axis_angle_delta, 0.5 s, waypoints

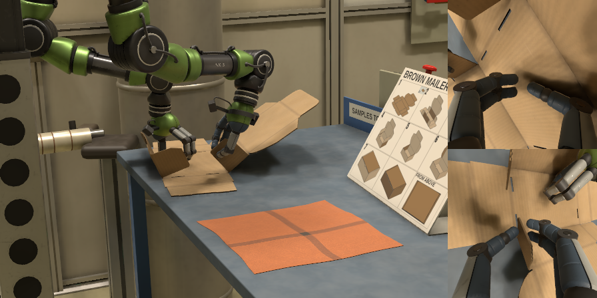R 392 -41 68, -30 46 -83, 22 88 41, 12, tips 0 -15 144, 12 15 145, -12 14 145. L 333 82 12, 30 -45 -84, -46 70 -54, 13, tips 0 16 130, 12 -14 130, -12 -14 131. Base. Camera -243 -1759 536, 34 91 -25, 93 -36 -4

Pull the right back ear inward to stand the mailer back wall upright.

right position: 0.0 0.0 0.0; rotation: 0.56 -0.74 0.37 0.1; gripper: 0.4; thumb: 0.0 0.4 0.1; index: 0.0 -0.5 0.1; middle: 0.0 -0.6 0.1
left position: 0.0 0.0 -0.4; rotation: -0.93 -0.20 -0.30 0.3; gripper: 2.1; thumb: 0.0 0.8 0.5; index: 0.0 -0.1 0.0; middle: 0.0 -0.1 0.0
base: 0.0 0.0 0.0
